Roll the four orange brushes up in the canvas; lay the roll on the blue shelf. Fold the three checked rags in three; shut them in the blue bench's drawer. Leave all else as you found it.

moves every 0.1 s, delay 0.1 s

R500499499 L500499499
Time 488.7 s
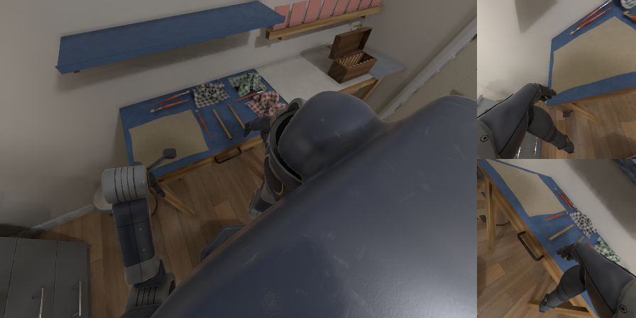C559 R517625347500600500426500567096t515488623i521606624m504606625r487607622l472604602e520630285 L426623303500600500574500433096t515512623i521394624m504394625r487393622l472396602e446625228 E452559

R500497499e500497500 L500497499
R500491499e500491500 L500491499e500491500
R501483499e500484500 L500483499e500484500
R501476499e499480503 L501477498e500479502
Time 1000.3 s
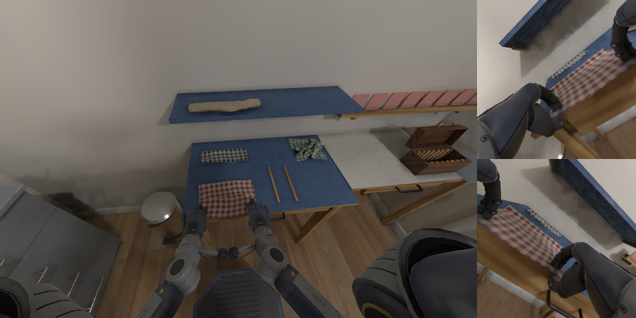C549 R511658317495588548488452587023t515530624i524567626m506568625r490540565l479539559e570620213 L463657313497587549505549413016t515466624i523436626m507434625r490460565l479460559e426618198 E494549

R501504493512500501500t500500501i500498500m500497501r500500501l500500501 L501505493511500501500t500496499i500505499r500500497
R501505493514500501500t499498502i500501500m500497501 L500506493514500502500r500499498
R501504494516500501500 L500506494516500502500l500500499
R500504495518500502500t500501501m500494500 L501505494517500502500t500498500i499504499m499504499r500499499l500499499
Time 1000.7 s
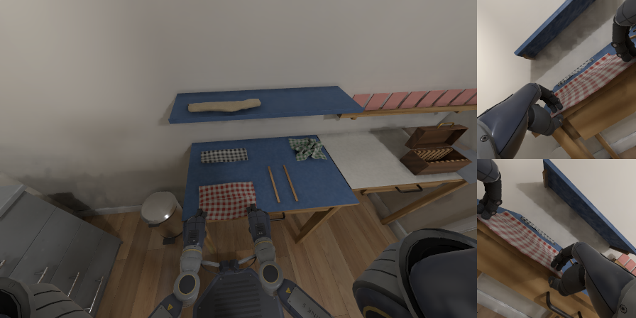C549 R511658315494574567489433573018t515532624i524566625m506565626r490540566l479539559e575618212 L463658311494574567504568426009t515461622i524438625m507437625r490459561l478460556e422615197 E494549

R500504496519500502500t501504499i500496500m500497499 L501505495518500502500t501497500i499505499m499504499r500499498l500499498
R500503496517500502500t500501500i500499500m500497499 L501505496517501501500t501496499i499506499m500504499
R500503497513500502500i500495500m500496499 L501504497513501501500t499507502i500499500m500500501r500501503l501501503
R500502498510500502500t500503499i500498499m500497499 L501503497510500501500t499504501i500501499r500501506l501502505
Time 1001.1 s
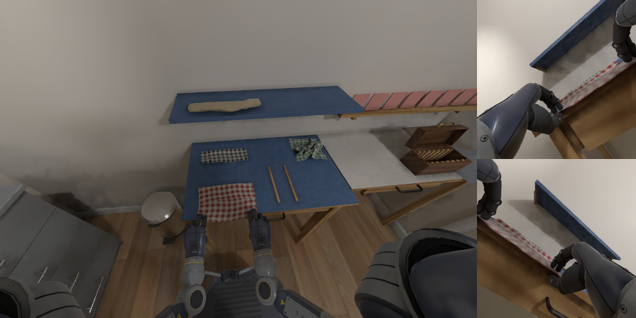C549 R511659314492555583491417554014t515534624i523563625m507563626r490540566l479539559e578620219 L463659309493555583502584445005t516459622i524439626m506439625r490459560l478460555e418618203 E494549

R500500498508500501500t500499500i500498500m500498500 L501501498508500501500t500499500i500504499m500502499r500501503l501501503
R500499499506500500500t500502499i500498499m500498499 L501499499506500501500t500503501i500502500m500502500r500500502l500500502
R500499499503500500500t500506498i500496499m499496498r500500498l500500498 Lm500502500r500500502
Rt501511497i499495499m499495498r500500497l501500497
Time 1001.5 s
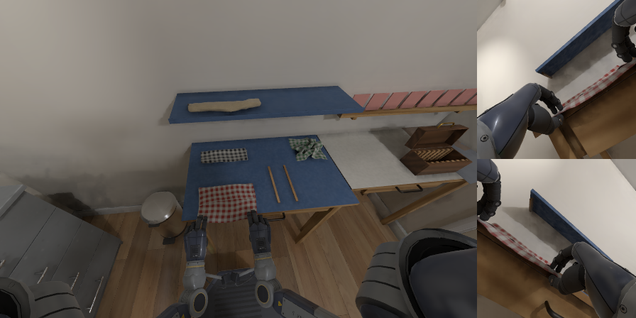C549 R511659314492547588492412547010t515536624i524561625m507560625r490540566l479539559e577622221 L464659309493547588501588453008t515463624i524440625m506440625r490460565l479461559e418619205 E494549

Rt501508498
R500500500r500500497l501501497
Rt500500501i500499500r500500497
Rt500498501m500500501l500500498
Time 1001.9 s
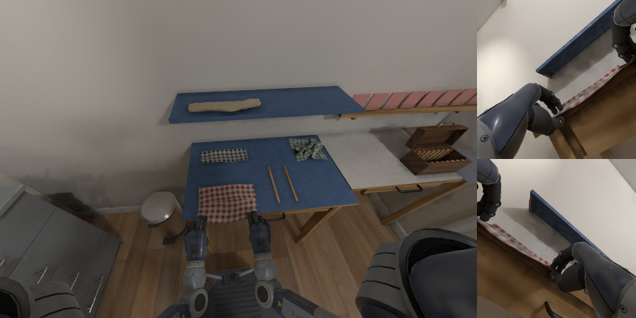C549 R511658314491547588492412546000t516543622i523558625m506557624r490540561l479540555e577622221 L464659309493547588501588453010t515466624i524440625m506440625r490460566l479461559e418620205 E494549

R500501501t500497501i501500500r500501497l500500498
Rt500497501r500501498l500501499 L500500501
Rt500497501m501500500r500501500l500501500
Ri500501500r500500502l500500502
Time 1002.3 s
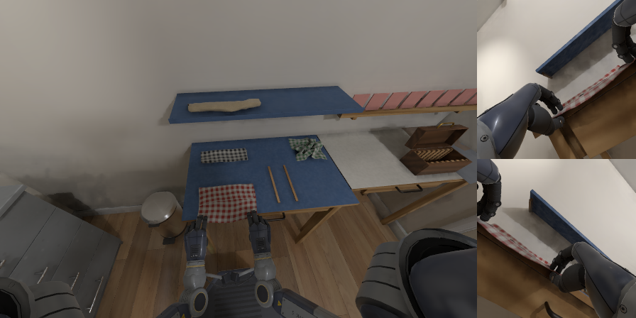C549 R511659314492547588492412546003t516540623i524558625m506558625r490541559l479540553e577622221 L464659309493547588501588453010t515466624i524440625m506440625r490460566l479461559e418620206 E494549

Rt500498500r500500503l500499503
Rt500498500
Rm499500500r500500502l500500502
Rr500499502 Lt500498500i500502500m500502500
R500500500502500500500t500505499i499497500m500498499 L500500500502500500500t500495500i500505500m500505500
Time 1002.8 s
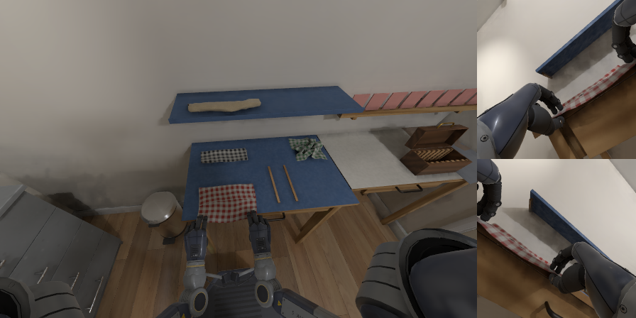C549 R511659314492547588492412547006t515538623i524559625m506559625r490541563l478540557e577622221 L464659309493547588501588453010t515466624i524440625m506440625r490460566l479461559e418620206 E494549

R500499500504500501500t501510497i499495499m500495498r499500498l501500499 L500499500504500500500
R500498501504500501500t501514495i499493498m500493497l501501498 L501498500504500500500t500495500i500505500m500506500
R500498501504500500500r500500497 L501498500504500500500t500496500i500506500m500506500
R500498500503500500500t501508497r500500497l500500498 L500499500503500500500t500496500i500506500m500506499
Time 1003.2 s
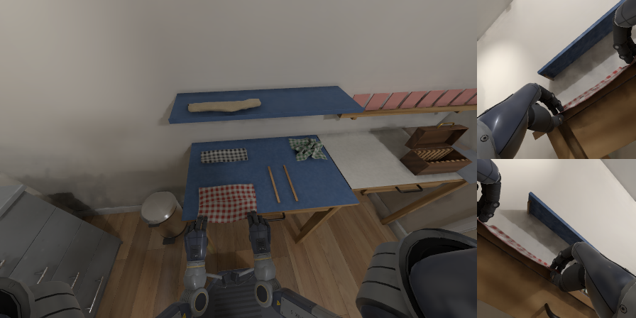C549 R511658314491542590493410542000t516544622i523556624m506555623r490541562l479540556e577623223 L464658309493543590501590457000t515460625i524445626m506445626r490460566l479461559e419621207 E494549

Rl500500498 Lt500494500i500507499m500507499
Rr500501497l500500498 Lt500493499i499507498m500507499
Rl500501498 Lt500494498i498506498m499505498
Rr500501498l500501498 L500501500t501486495i497509497m499509495r500500498l500500499
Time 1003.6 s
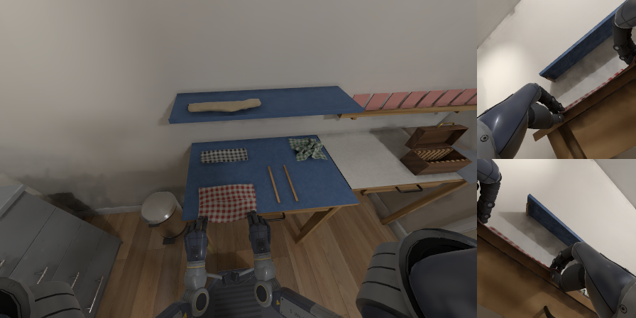C549 R511658314491541591493409540000t516544622i523556624m506555623r490541558l478541553e576623223 L464657309493541591501591459000t515461626i525448626m507447628r490460566l479461559e419621207 E494549

Rr500501498l500501498 Lt501480493i496511496m498511494r500500497l500500497
Lt502478492i496512495m499512493l501500497
Rr500501499 Lr500500497
Lm498512494r500500497l501499498
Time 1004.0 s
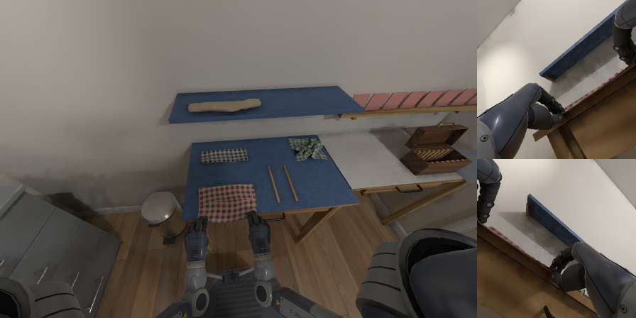C549 R511658314491541591493409540000t516544622i523556624m506555623r490542556l478542551e576623223 L464657309493541591501591459000t515461626i525449626m508447627r490460563l479461557e419621207 E494549

R501499500499500500500r499501500 L500499500499500501500l500500498
R501496500498500500500 L499497500498500500500r500500497l500500498
R501494500497500500500 L499495500497500500500l500500498
R502493500496500499500 L499493501495500500500r499500497l500499498
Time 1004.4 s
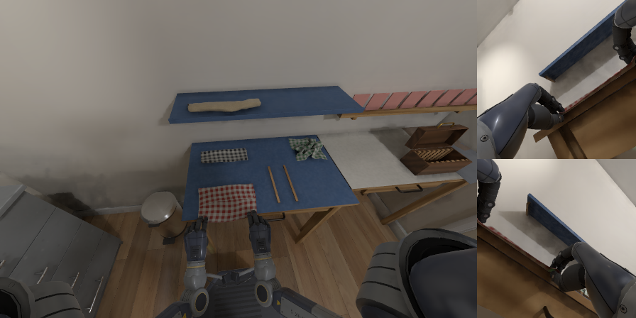C549 R511656314491543590493410542000t516544622i523556624m506555623r490543556l478542551e577622222 L464656309493542590501591457000t515461626i525449626m505449626r491460560l479460554e418620206 E494549

R502491501495500499500 L499492501494500499500l500499498
R501489502493500499500 L500489501493500499500r500499498
R501488502491500499500t500508497 L500487502491500499500l500499499e502491485
R501487503489500499500 L499487504489500499500r500499499l500499499
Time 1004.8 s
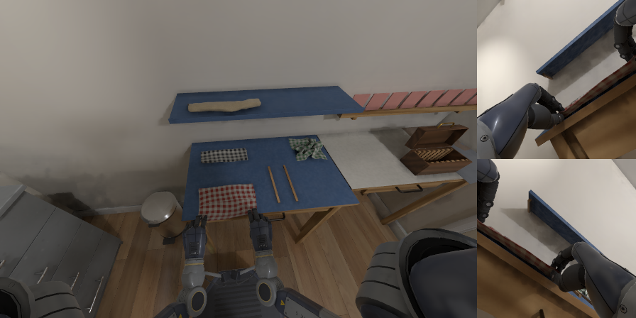C549 R512653315492551585491414551000t516544622i523556624m506555623r489543556l478542551e579619218 L464653310493552585502586448000t515460626i525449626m505451626r490459557l479459552e418617201 E494549

R500487505487500499500e494493482 L499487505487500499500i496511496r500499499
R500487507486500499500 L498486507486500499500
R500487508486500499500 L498487508486500499500r500499499
R500488509486500498500 L498488509486500499500r499499499
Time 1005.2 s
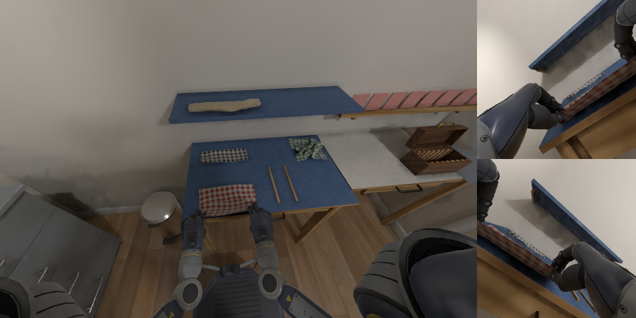C549 R512648317493568573490427567000t516544622i523556624m506555623r489543556l478542551e575616210 L463648312494568573503573432000t515460625i524449626m505452625r490458556l478458551e424614194 E494549

R499488510486500498500 L498489510486499498500
R499489511487500499500 L498489511487499498500
R500490512487500499500 L498489511487500499500
R500492512487500499500i499495498 L498492512486500499500
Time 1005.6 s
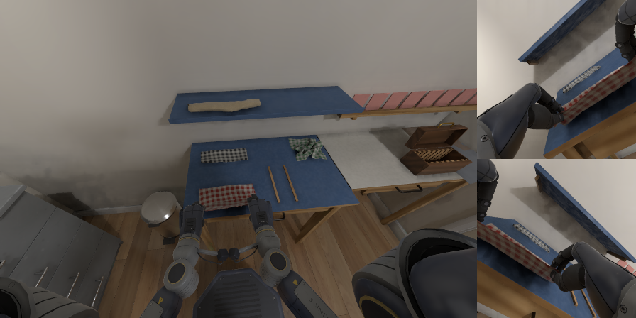C549 R511643321494582558489442581000t516544622i523556624m506555623r489543556l478542551e566619210 L463643316496582557506558418000t515460625i524449626m505452625r490457556l478458551e433618196 E494549

R500494513485500498500 L498494513485500499500
R499495513484500498500 L498495513485501499500
R498496513484500498500 L498496513484501499500
R499497513484500498500 L499497513484500499500
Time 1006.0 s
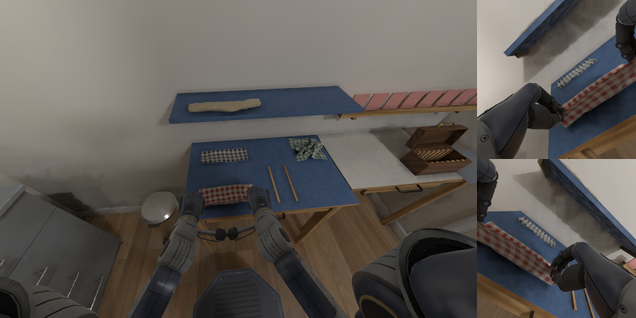C549 R511641326496592538488462592000t516544622i524556624m506555623r489543556l478542551e560628224 L462641321498592538506538408000t515460625i524449626m505452625r490457556l478458551e435627211 E494549

R499497514484500498500 L499497513484500498500
R499497514484500498500 L498497514484500498500
R499498514484499498500 L498498514484500499500
R499499514484499498500 L498499514484500499500
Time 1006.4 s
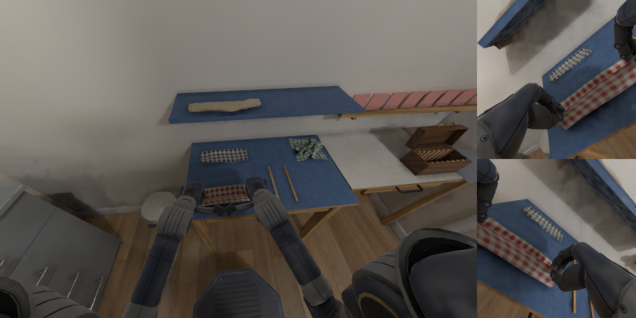C549 R510640331499599515487485598000t516544622i523556624m506555623r489543556l478542551e552633245 L462640326500599515506514401000t515460625i524449626m505452625r490457556l478458551e443632232 E494549

R499501514485500498500 L499500513485500499500
R499502513485500499500 L498502513485500499500
R499502513486500499500 L498503513485500498500
R499503513486500498500 L499503513486500498500
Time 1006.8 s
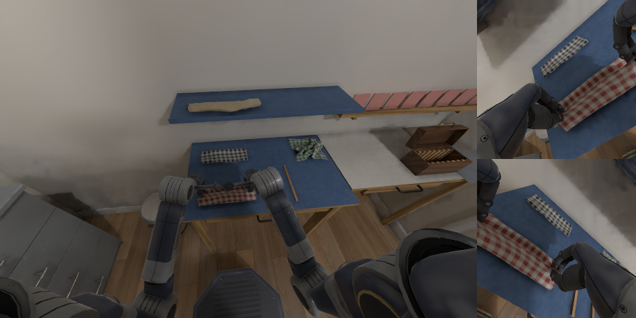C549 R510641336501600491486509599000t516544622i523556624m506555623r489543556l478542551e546631263 L461641332502600490506490401000t515459625i524449626m505452625r490457556l478458551e448632251 E494549

R499505513487501498500 L498505513487500499500
R499506513488500499500 L498506513488500499500
R499507512489500499500 L499507512489500499500
R499509510491500499500 L499509510491500499500
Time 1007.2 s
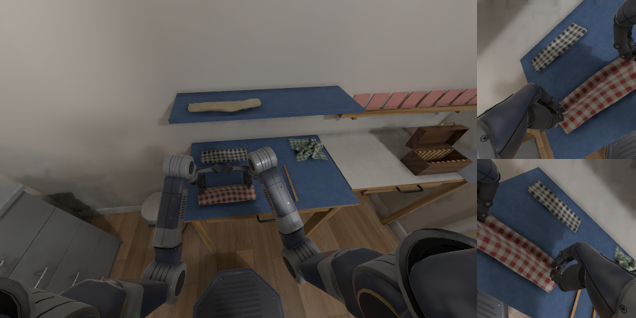C549 R509643342503596471487529595000t516544622i523556624m506555623r489543556l478542551e542627275 L461643337505595470506470405000t515459625i524449626m505452625r490457556l478458551e450628264 E494549

R499510508495500500500 L499510508495500500500
R500510506498500500500 L499510506498500500500
R500509504499500500500 L499509504
R500508504 L499508503500499500500
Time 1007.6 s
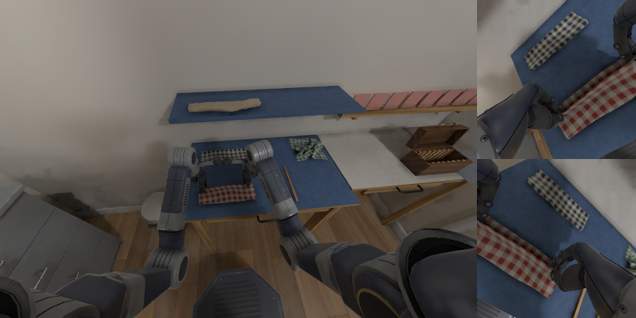C549 R509648345504593463487537592000t516544622i523556624m506555623r489543556l478542551e541626278 L461648340505593463505463407000t515459625i524449626m505452625r490457556l478458551e450627267 E494549

R500507503 L500508502
R500506501 L500506501500500500500
R500504500 L500503500
L500501500
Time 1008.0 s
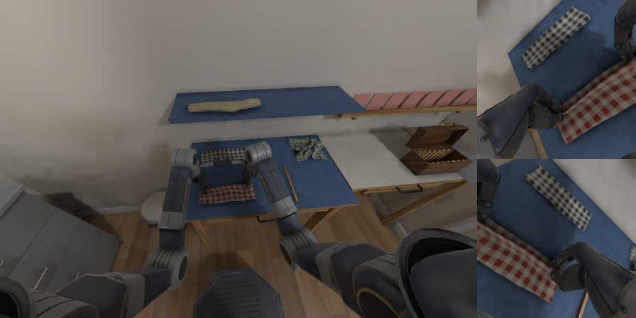C549 R509651346503593463487537592000t516544622i523556624m506555623r489543556l478542551e542626278 L460651342505593463506462408000t515459625i524449626m505452625r490457556l478458551e450627267 E494549

hold
hold
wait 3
R500499498 L499499498
hold
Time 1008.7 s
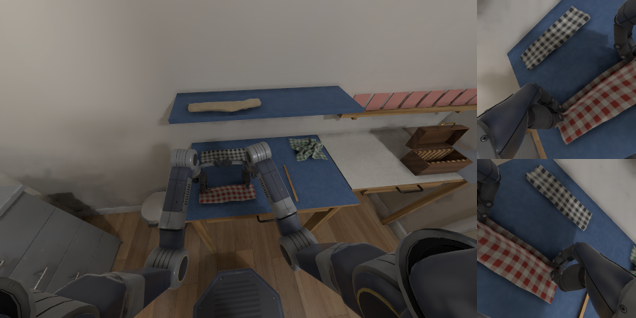C549 R509651346503593463487537592000t516544622i523556624m506555623r489543556l478542551e542626278 L460651342505593463506463407000t515459625i524449626m505452625r490457556l478458551e450627267 E494549

hold
R501499499 L500499499
hold
L500499499501500500500t501481493i497511496m501507496
R500501500506500500500t500499500i500502500m500503501r500500502l500499501 L500501500507500501500t501491496i499502499m501498498r500501502l500501501
R500502501513500501500t499483502i500514501m500515502r501498506l501499502 L500502501513500501500t500511500i501483502m501481501r500502506l500501503
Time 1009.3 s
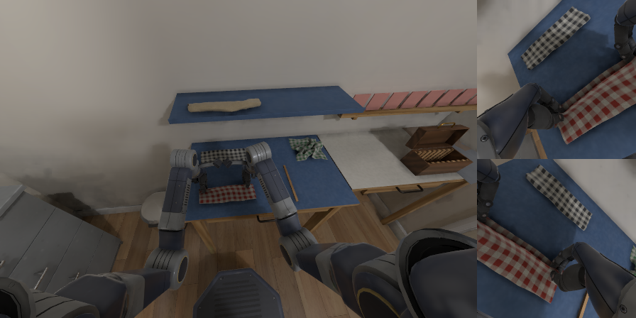C549 R509651346503593464487536593000t516544622i524556624m506555623r489543556l478542551e542626278 L460651342505593465506465407000t516459625i524449626m506451626r490457556l478458551e450627267 E494549

R500502501516500502500t499471503i500521501m500519502r500498505l501498507 L500501501515500501500t500522499i502473500m500470501l501503506
R499501502516500502500t499474502i500519501m500519501r500498507l501499505 L500501502516500502500t500528499i500474499m500475500l501502507
R499501504516500501500m500512500 L500501504516500502500t499518499i499484497m500486499r500500502
R499500506515500501500l500500502 L500500506515500501500r500500502
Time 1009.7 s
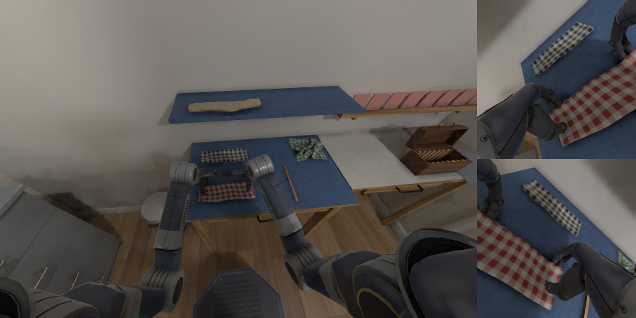C549 R508652349501600490487510599047t515516625i524578626m506578625r490540565l479540557e545631266 L460652345503599490507490401047t515484624i524423626m506422625r490459562l479461558e448631254 E494549

R499499507514500502500t500498500m500502500 L500499508514500501500r500500502
R499498508512500502500r500500501 L500499509512500501500r500500502
R499498510507500501500l500500501 L499498510508500501500r500500502
R499497512504500500500 L498497511
